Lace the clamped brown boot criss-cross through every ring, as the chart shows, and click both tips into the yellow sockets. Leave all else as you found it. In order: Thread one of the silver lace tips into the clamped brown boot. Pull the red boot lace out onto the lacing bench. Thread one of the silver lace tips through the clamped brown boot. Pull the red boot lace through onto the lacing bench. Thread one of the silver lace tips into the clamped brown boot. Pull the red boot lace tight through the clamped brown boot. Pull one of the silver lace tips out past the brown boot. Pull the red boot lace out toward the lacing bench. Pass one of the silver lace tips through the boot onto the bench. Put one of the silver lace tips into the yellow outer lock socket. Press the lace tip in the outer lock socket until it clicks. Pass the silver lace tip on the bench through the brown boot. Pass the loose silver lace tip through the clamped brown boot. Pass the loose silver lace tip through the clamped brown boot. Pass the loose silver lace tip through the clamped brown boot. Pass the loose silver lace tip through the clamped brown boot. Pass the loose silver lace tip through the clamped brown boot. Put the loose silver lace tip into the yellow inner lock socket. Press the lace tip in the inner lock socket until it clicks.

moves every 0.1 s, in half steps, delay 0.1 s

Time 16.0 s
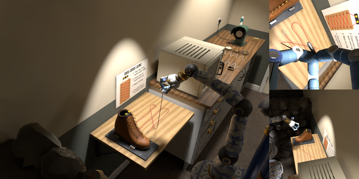C533 R551701567448575540517463592003t500491633i510506633m492503633e644679494

R500542500e500544500
R500544500e500544500
R500542500e500544500
R500544500e500544500
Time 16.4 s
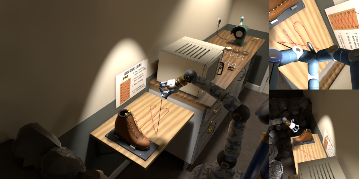C533 R551711567448575540517463592003t500491633i510506633m492503633e644688494

R500542500e500544500
R500542502e500544500
R502542500e500544500
R502544500e500544500
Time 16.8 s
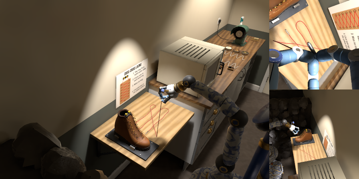C533 R551720567448575540517463591003t500491633i510506633m492503633e644697494

R500544500e500544500
R500544500e500544500
R500542500e498544500
R500542500e498544500
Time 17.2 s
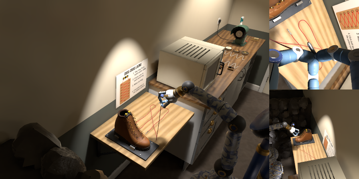C533 R551729567448575540517463592003t500491633i510506633m492503633e645706494

R500544500e500544500
R500542500e500544500
R500532500e496544501
R500524500e497536503
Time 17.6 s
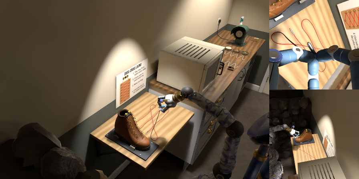C533 R551738567448575540517463591003t500491633i510506633m492503633e644715494

R500516500e499520502
hold
hold
hold
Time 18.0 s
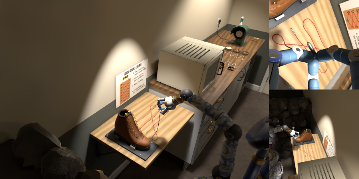C533 R551741567448575540517463592003t500491633i510506633m492503633e644720494

hold
hold
R494500491
R485498479502498500500
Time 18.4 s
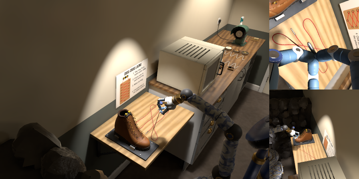C533 R551741567448575540517463592003t500491633i510506633m492503633e644720494

R468500458
R456504443501496498500
R453520439501496498500
R460538450502496500500
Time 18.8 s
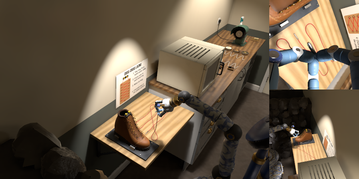C533 R545741559448575540515462591003t500491633i510506633m492503633e643720494

R470558468
R477568483
R483574490
R486574491
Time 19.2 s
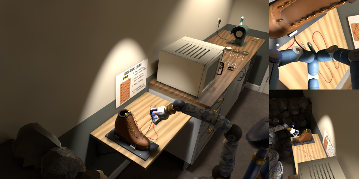C533 R538752551447575540513461591003t500491633i510506633m492502633e643720493

R486574493
R486574493
R486574493
R488570493
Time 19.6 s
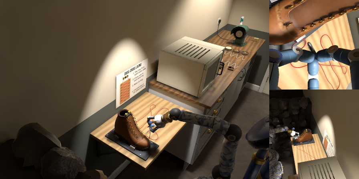C533 R535768550447575540513461591003t500491633i510506633m492502633e643720493

R490554494
R495536495
R498518499
R498506500
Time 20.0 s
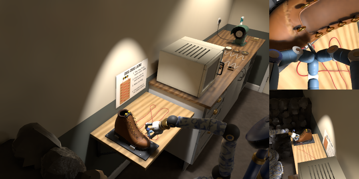C533 R533779549447575540513461591003t500491633i510506633m492502633e641720493

hold
Rt500505497i493496496m506499496
Ri492495495m507498495
hold
